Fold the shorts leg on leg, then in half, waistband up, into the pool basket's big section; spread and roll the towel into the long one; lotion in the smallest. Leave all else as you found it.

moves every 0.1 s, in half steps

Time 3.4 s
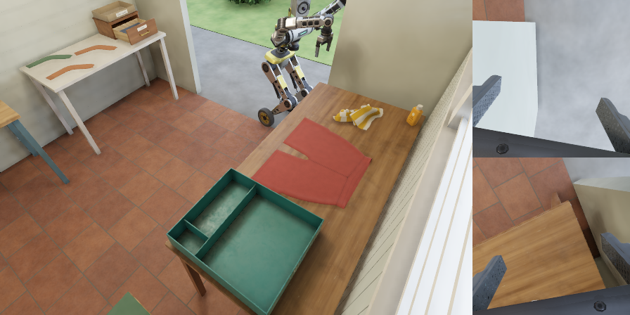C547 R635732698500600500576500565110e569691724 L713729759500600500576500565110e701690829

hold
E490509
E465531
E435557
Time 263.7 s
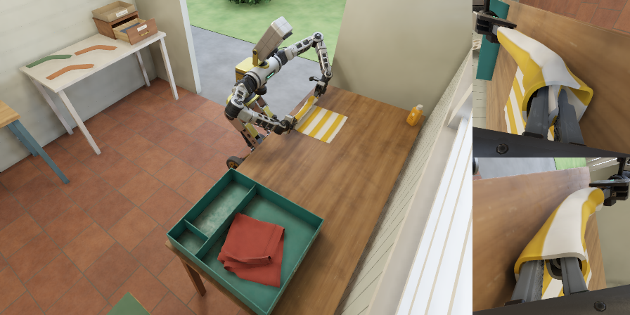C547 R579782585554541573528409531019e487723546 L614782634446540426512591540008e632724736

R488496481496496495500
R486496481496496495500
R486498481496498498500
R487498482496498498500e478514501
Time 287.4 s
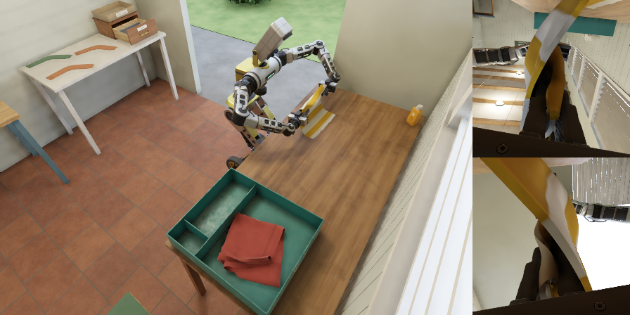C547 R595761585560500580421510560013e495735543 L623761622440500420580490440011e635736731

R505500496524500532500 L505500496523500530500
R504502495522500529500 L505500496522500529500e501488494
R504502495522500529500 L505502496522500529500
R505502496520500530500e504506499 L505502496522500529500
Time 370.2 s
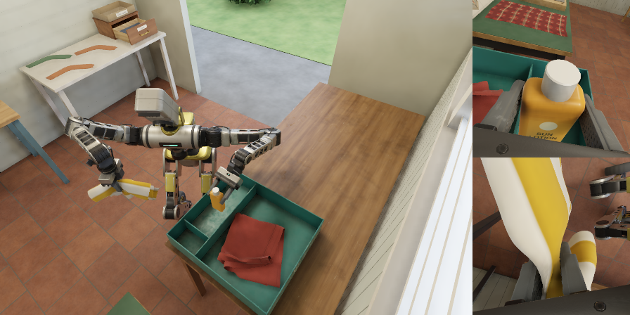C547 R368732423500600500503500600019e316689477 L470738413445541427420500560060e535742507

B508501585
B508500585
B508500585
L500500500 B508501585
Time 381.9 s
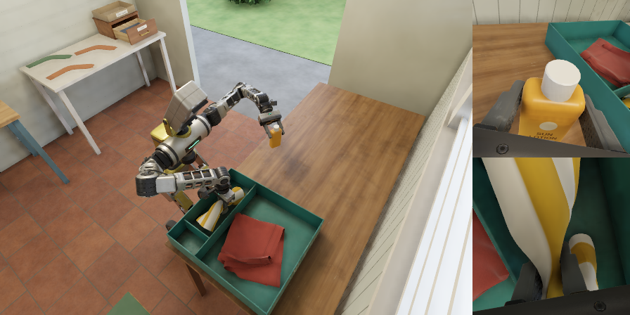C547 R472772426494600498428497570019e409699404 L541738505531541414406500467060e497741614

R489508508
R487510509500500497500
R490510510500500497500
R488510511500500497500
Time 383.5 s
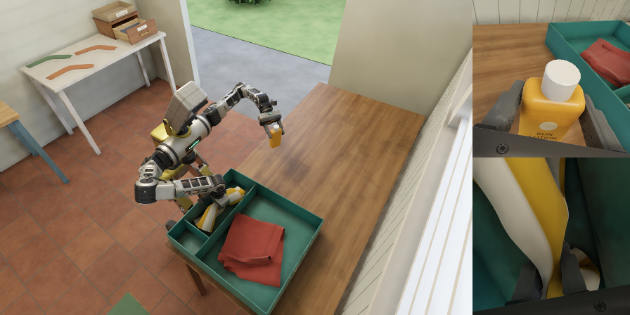C547 R464784432490599510427486566019e407704400 L541738505531541414406500467060e497741614

R500514500509498509500
R502510499509500509500
R502510499509500509500
R500506497505500507500
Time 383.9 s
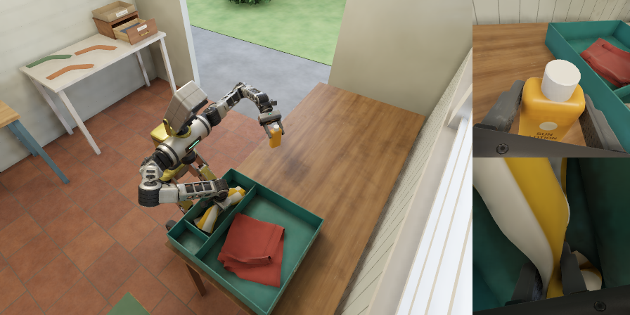C547 R465786431485598515427479565019e410707399 L541738505531541414406500467060e497741614

R500504500
hold
hold
R500502500500500500510
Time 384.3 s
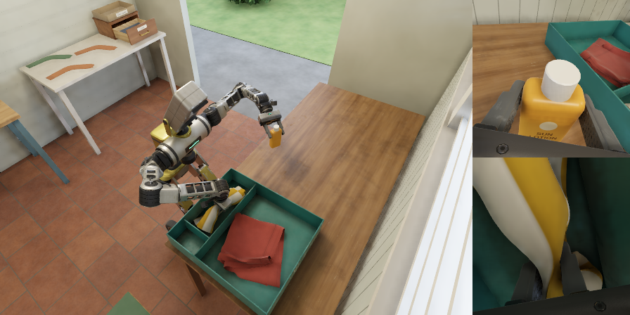C547 R465786431484597515428478565020e411707399 L541738505531541414406500467060e497741614

R500500500500500500513
R499500498
R499500498500500500508
hold
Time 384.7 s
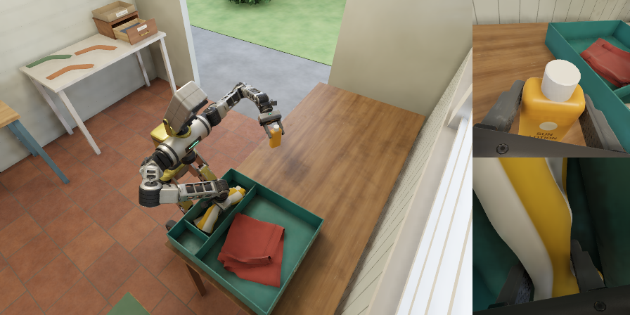C547 R465786431484597515428478565040e410707399 L541738505531541414406500467060e497741614

R500500500500500500511
R502498499
R502498499499498498511
R502498499
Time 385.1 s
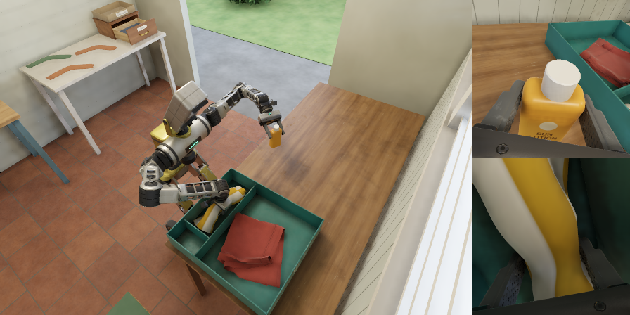C547 R465786431484598514427478565062e410707399 L541738505531541414406500467060e497741614

R502498499498498497510
hold
R500498500498498497508
R502496499495498496500
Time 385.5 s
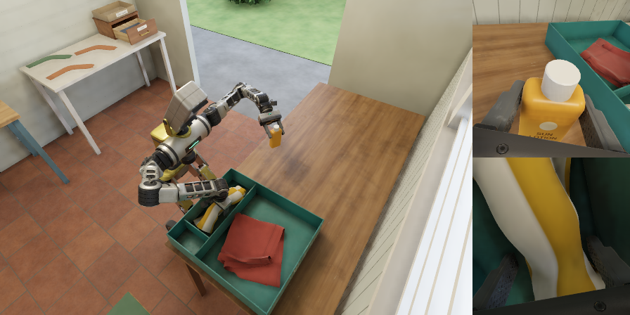C547 R465786431486598512426481564080e410707400 L541738505531541414406500467060e497741614

R502494499493498493508
R502494499493498490500
R502492499494496492508
R502492499494496492500
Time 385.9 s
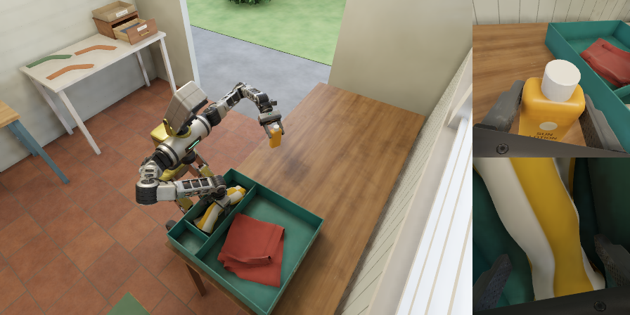C547 R466784430492599507423489563096e408705400 L541738505531541414406500467060e497741614

R502490499493496493500
R500480497493498493500
R500468500495498493500
R500460500497496495500
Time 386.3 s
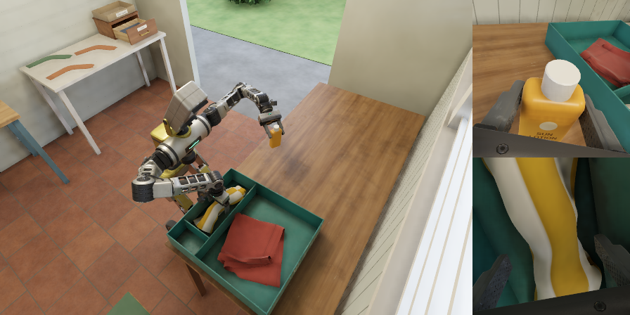C547 R466779430497600503422496562096e405702401 L541738505531541414406500467060e497741614

R500460500497496495500
R502460499497498495500
R499458498497498495500
R496448491498500497500
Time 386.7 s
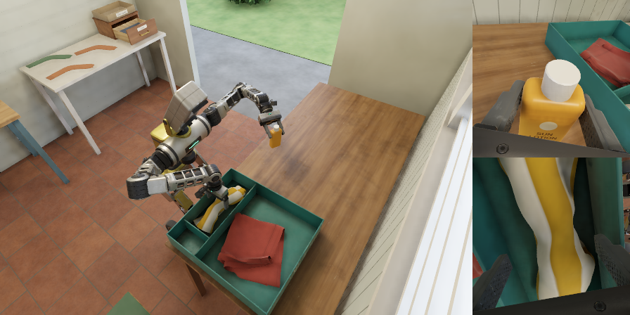C547 R466770430500600500420500561096e401699402 L541738505531541414406500467060e497741614

R491438484498502497496
R489432481498504497500
R486430480496506498500e467480512
R486430480496506498500e469480512
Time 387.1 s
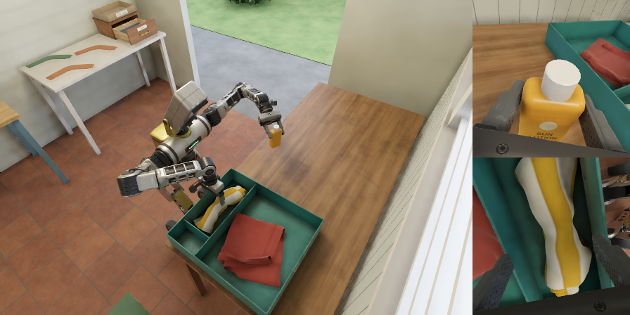C547 R464757426502600498422503563092e394696404 L541738505531541414406500467060e497742614

R489436481498504497500e473486510
R493462487
R498486497
R500498500
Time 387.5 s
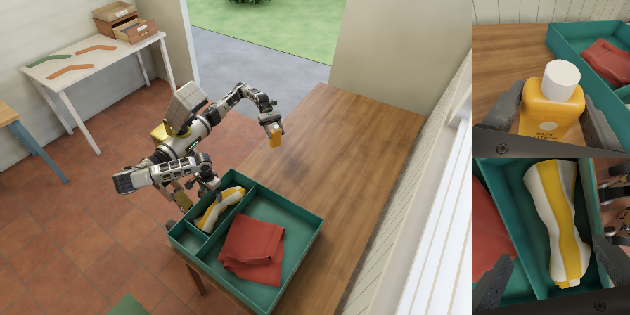C547 R462748424504600497423505564092e390694405 L541738505531541414406500466060e497742614

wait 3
R500502500
hold
R500502500
hold
hold
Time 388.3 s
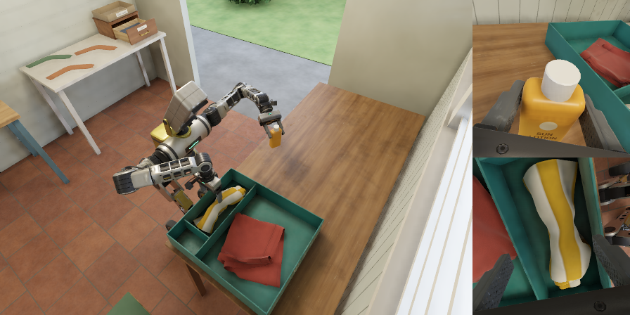C547 R462748424504600497423505564092e391694405 L541738505531541414406500467060e497742614

hold
R485492476496506498500 L477498467500506500500
R469484453494510495500 L454498435500512500500
R459480443494510492500 L443498420500516500500
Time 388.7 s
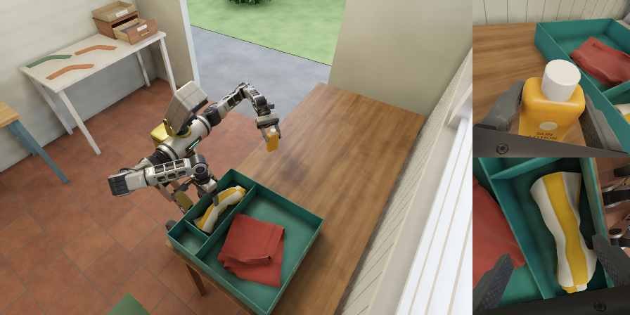C547 R459747419506600495426508567092e386695404 L536738498527541413404500471060e501740611

R459482443494510495500e450536479 L444500422500516500500
R463482445494512495500e456536480 L445498423500516500500
R462482443494512495500 L443498423500516500500
R461480445494512495500 L444498425499516498500
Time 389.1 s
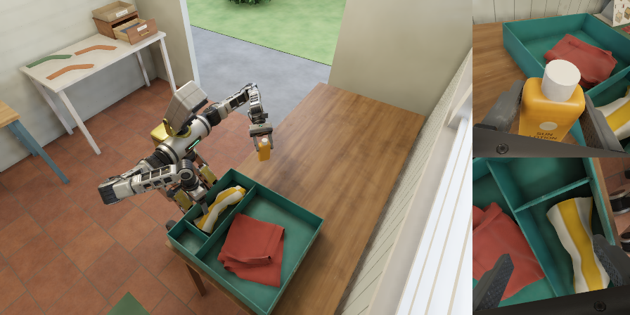C547 R449742405510599489433515573092e375702400 L523738479515541410401500484060e511734600

R462480446494512495500 L444498425499516498500
R463480445494510495500e467538489 L445498423500514500500e540470429
R463482445492510496500 L444496425498514501500e534466424
R462488446492512496500 L444498429498516501500
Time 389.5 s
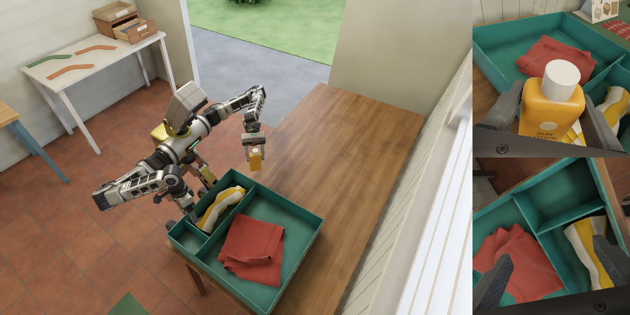C547 R441738393513598483440521577092e368709398 L510737463505541409400500495060e520728585

R464492452492512496500 L444500435500516500500
R465496454493512497500 L442500436500514500500
R465496454493512497500 L442500436500514500500
R465496454493512497500 L442498436500516500500e512482420
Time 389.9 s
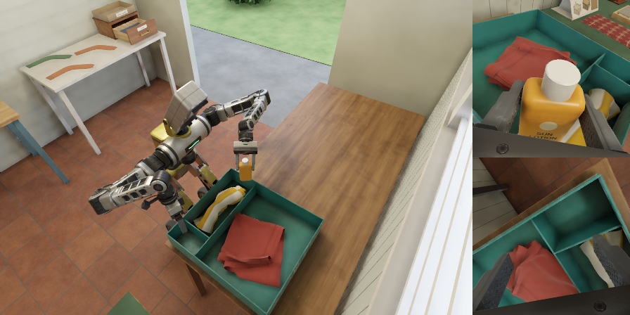C547 R433737383514596477448527581092e362715398 L498738449494541409400500506060e525725568

R464496452493512497500 L442498436500516500500e507482421
R465496451493512497500 L443500437500514500500e503486422
R466496453492512496500 L443500437498514501500e499490422
R465496454492510496500 L443500437497516500500e495494420
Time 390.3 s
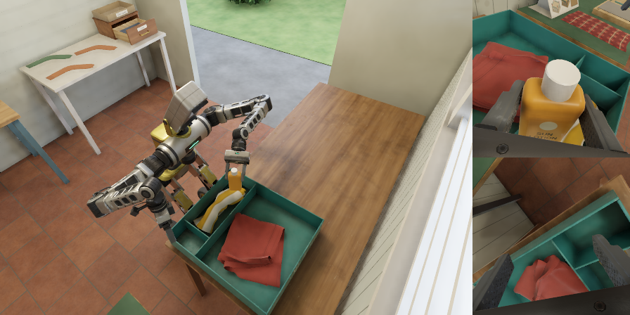C547 R427736374514595472455532584092e358721398 L487737436485541410401500516060e526721551

R465496454493510497500e489530495 L442500436499516498500e490492421
R465496454493512497500e492530496 L442498436500516500500e486492422
R464496452493512497500 L443498437500514500500e483496424
R464494452492512496500 L443498437500514500500e478498425
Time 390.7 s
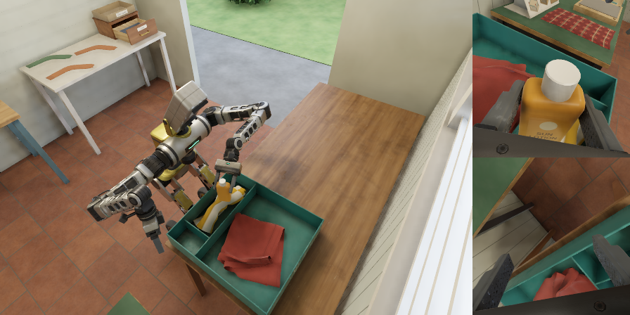C547 R418735363514593465464537585092e355727398 L473738421474541413404500529060e523720534

R465494454492512496500 L443500437500514500500e474498425
R465496454493512497500 L443500437498514501500e471502428
R467496457493512497500 L443500437498516501500
R480498472 L443502440500516500500
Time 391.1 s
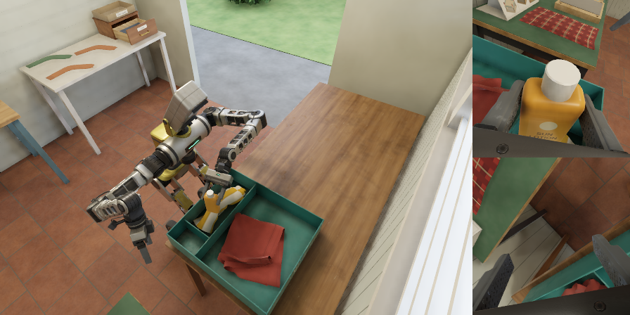C547 R411734354513591460471542586092e353730398 L462738408465541416408500538060e516721517

R493498490 L442506443499514498500
L442506443497512500500
L442506443498512501500
L442508443500514500500
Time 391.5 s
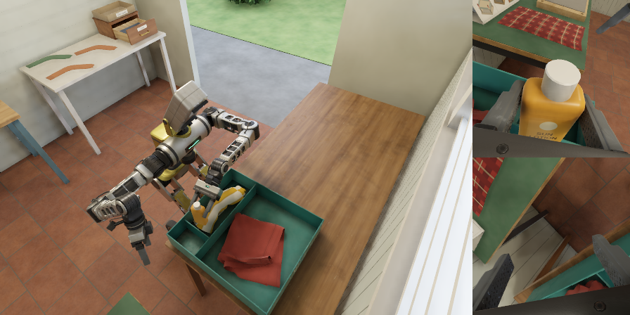C547 R410734353513591460472542586092e353730398 L449739396457541420412500547060e507725503

L443508445500514500500
L442508443500514500500
L446506448500512500500
L465504468
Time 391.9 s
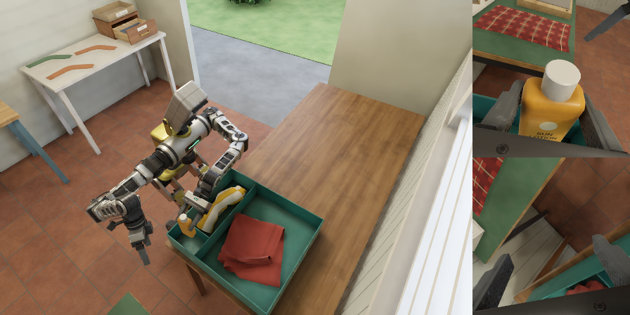C547 R410734353513591460472542586092e353730398 L436741384448541425418500557060e493732490

L490500490498502501500
hold
hold
L501516502
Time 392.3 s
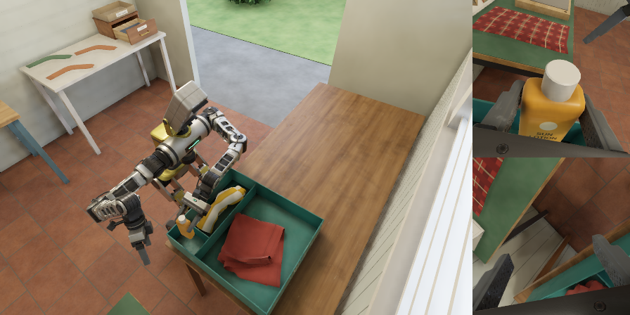C547 R410734353513591460472542586092e353730398 L435742382447540425418500557060e492733489

L501534504
L501544504
L501542504
L502542503
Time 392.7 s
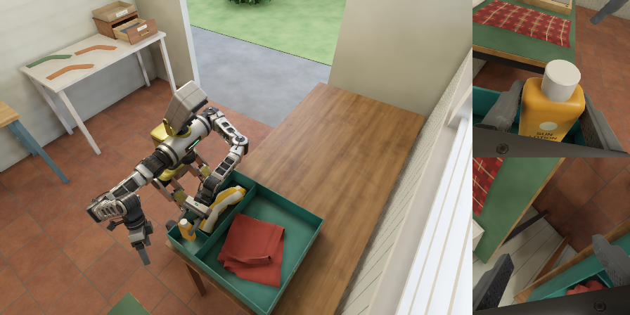C547 R410734353513591460472542586092e353730398 L435750383447540425418500557060e493737489

L502542503
L501540502
L500536503
L498536501
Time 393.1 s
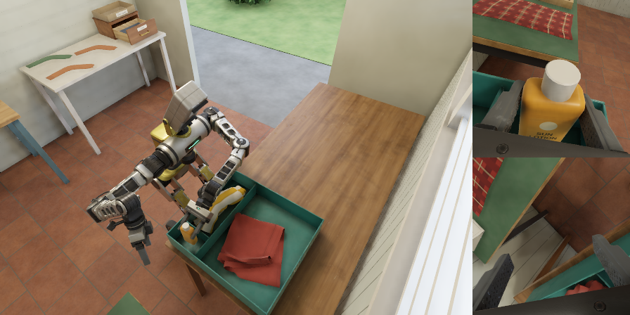C547 R410734353513591460472542586092e353730398 L435759384447540425418500557060e495742490

L500536500
L500536500
L501532502499500498500
L501522502
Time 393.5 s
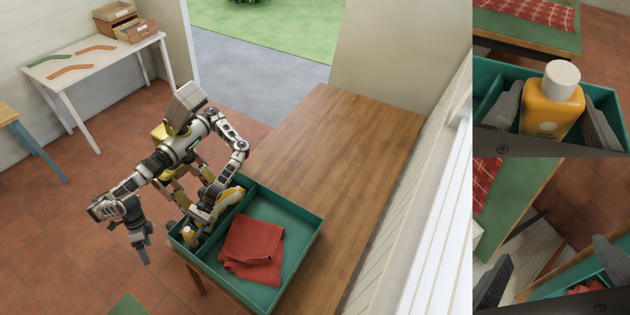C547 R410734353513591460472542586092e353730398 L436767384448541425418500557060e495746490

hold
hold
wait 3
L499496498
hold
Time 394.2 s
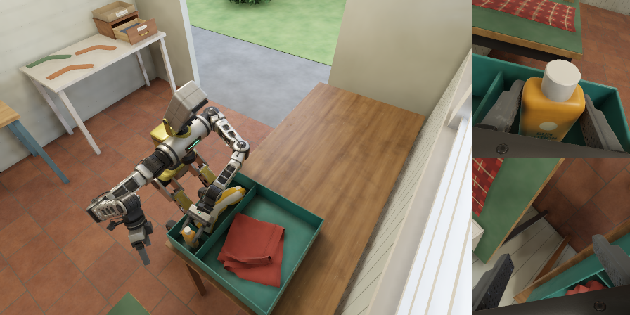C547 R410734353513591460472542586092e353730398 L436767383448541425418500557060e495746490

L500498500
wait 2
L500500500
L500502500
L500506500
L500506500
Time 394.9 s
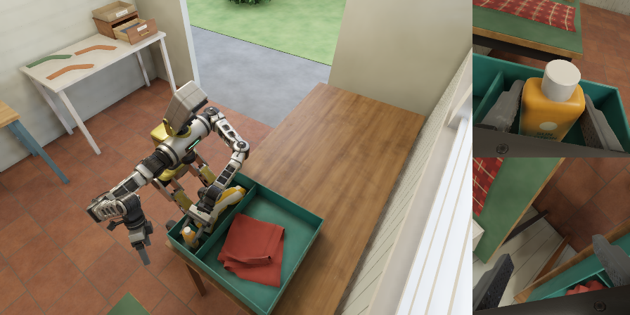C547 R410734353513591460472542586092e353730398 L436768383448541425418500557060e494747490

L500506500
L498504501
L498504501
L501506502
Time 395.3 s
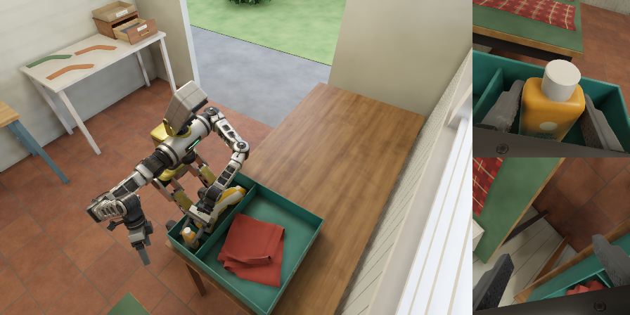C547 R410734353513591460472542586092e353730398 L435769383448540425418500557060e494747490

L501506502
L500504500
L500504500
L500506500
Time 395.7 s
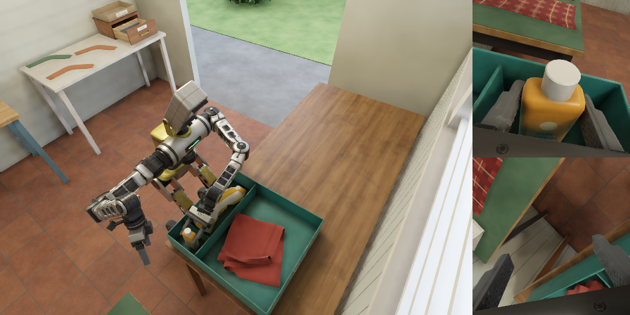C547 R410734353513591460472542586092e353730398 L435770383448540425418500557060e494748490

L500506500
L500508500502500499500
L500510500
L500500500500500500500
hold
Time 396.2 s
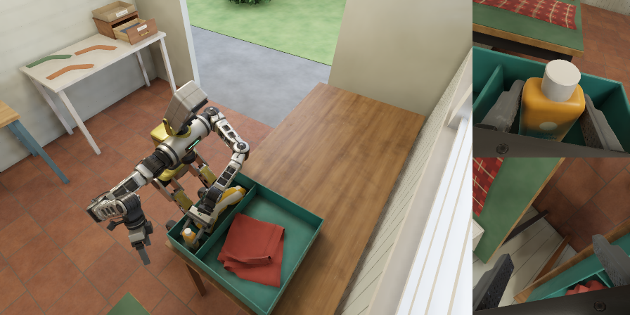C547 R410734353513591460472542586092e353730398 L435770383448540425418500557060e494748490

hold
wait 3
L500500500502500499510
L500500500502502499508
hold
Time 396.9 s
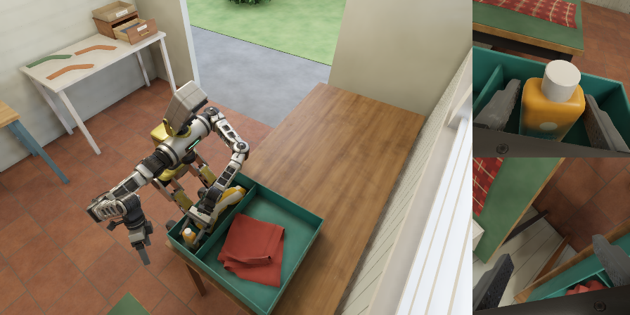C547 R410734353513591460472542586092e353730398 L436770383448541426418500558068e494748490

L500502500501500502508
hold
L500500500500500500500
hold
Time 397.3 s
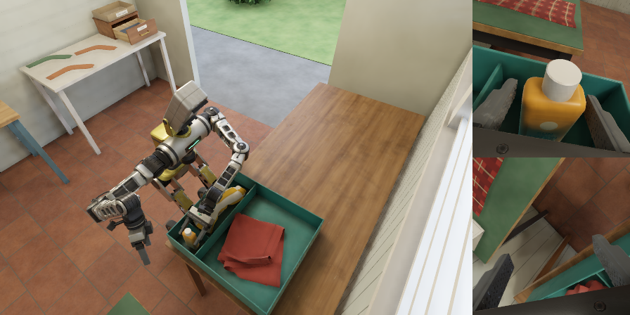C547 R410734353513591460472542586092e353730398 L436771383447541426418500558076e494749490

L500500500500500500508
L500500500
L501498502
L506484508
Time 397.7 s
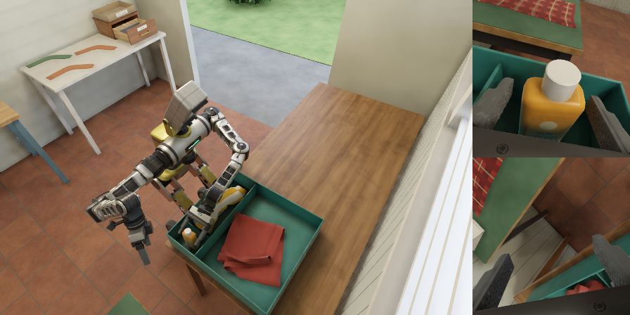C547 R410734353513591460472542586092e353730398 L436770384447541426418499558084e494748490

L512470516
L515462521
L515462524
L521458529
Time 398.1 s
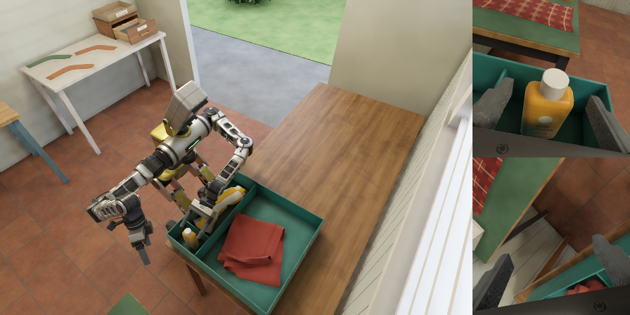C547 R410734353513591460472542586092e353730398 L439762389447541426418500558084e499743493

L526454536
L528452539
L528452539
L528452539
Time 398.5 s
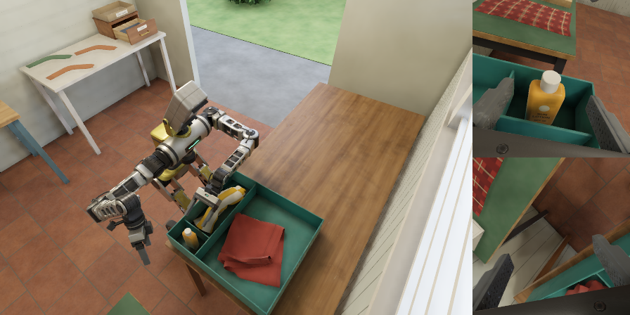C547 R410734353513591460472542586092e353730398 L445752397447541426418500558084e507737500

L529454541
L539464548500496500500
L548476557500492500500
L551480562500492500500
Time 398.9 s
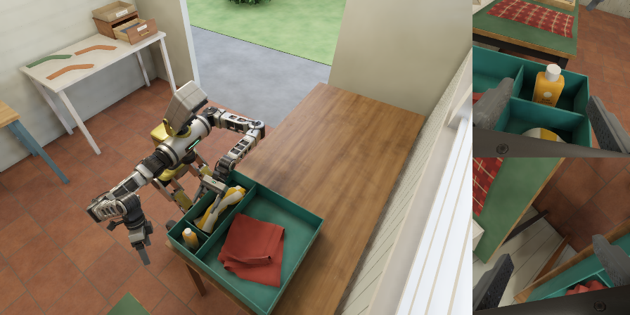C547 R410734353513591460472542586092e353730398 L453745406450541424416500555084e515732511

L551482562500492500500
L551482562500492500500
L551482562500492500500
L551480562502492499500
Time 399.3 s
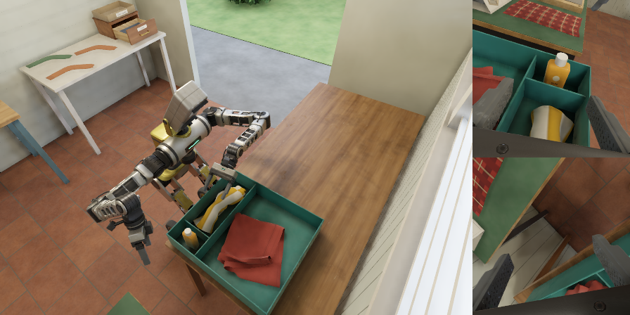C547 R410734353513591460472542586092e353730398 L465740422455541420413500549084e523730526

L551480562502490499500
L551480562500490500500e516490574
L551482562500492500500e514496578
L551482562500492500500
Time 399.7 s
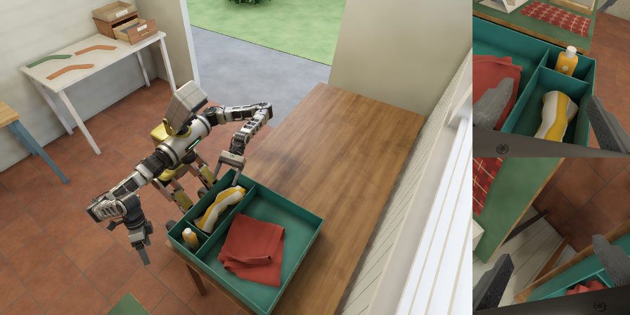C547 R410734353513591460472542586092e353730398 L475737433461541418410500543084e527728543

L551484562500490500500
L554488565501490502500
L555494567501488502500
L558498567502486499500
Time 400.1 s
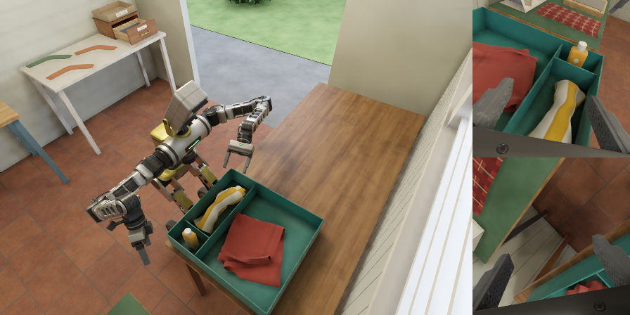C547 R410734353513591460472542586092e353730398 L488734449469541414406499534084e527730560

L556500565502486499500
L555500567500486500500
L556500568500486500500
L556498568500488500500e470510583
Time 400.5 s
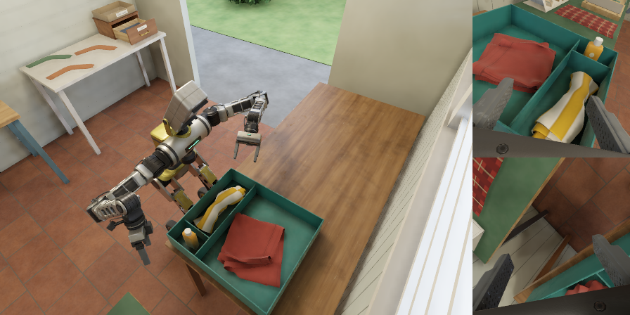C547 R410734353513591460472542586092e353730398 L501734464478541411403500524084e524734578

L556498568500488500500
L556498568500486500500
L556498568500486500500
L558498567502486499500
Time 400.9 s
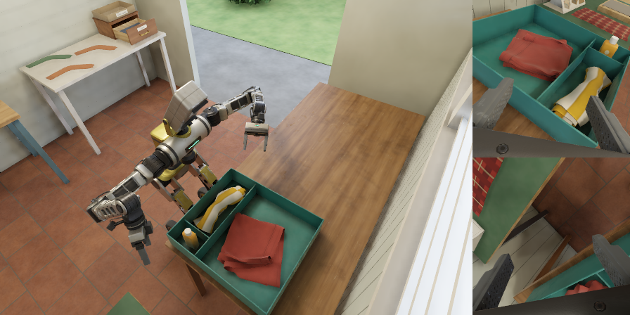C547 R410734353513591460472542586092e353730398 L511733477486541410401500515084e516736594

L554498562500488500500
L532500538501492502500
hold
L500500500
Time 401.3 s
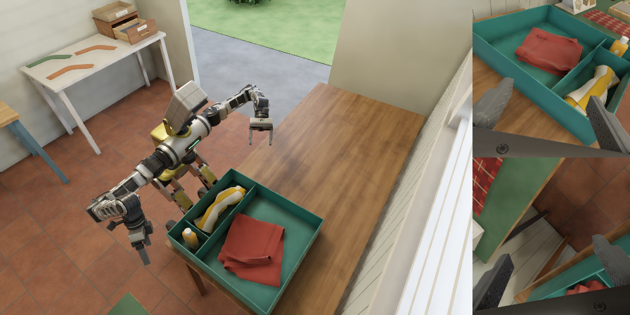C547 R410734353513591460472542586092e353730398 L519733486491541409400499509084e510738601

hold
hold
hold
hold
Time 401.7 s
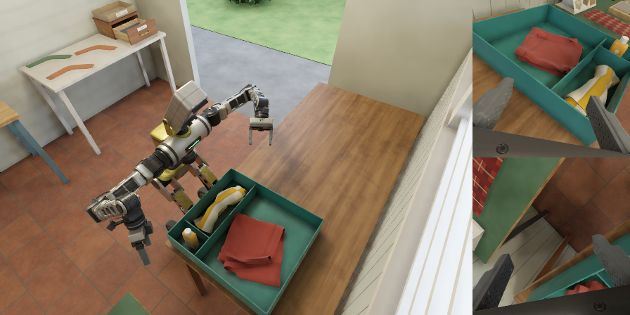C547 R410734353513591460472542586092e353730398 L518733486491541409400499509084e510738601

hold
hold
hold
hold
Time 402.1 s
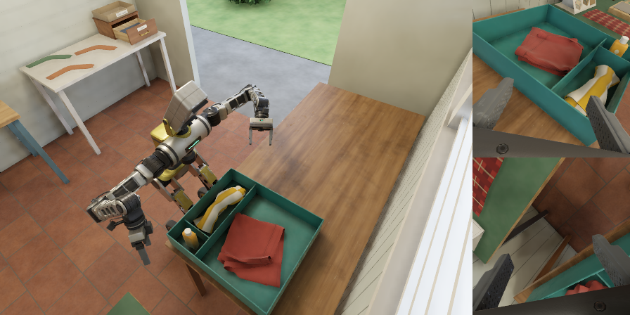C547 R410734353513591460472542586092e353730398 L518733486491541409400499509084e510738601

done
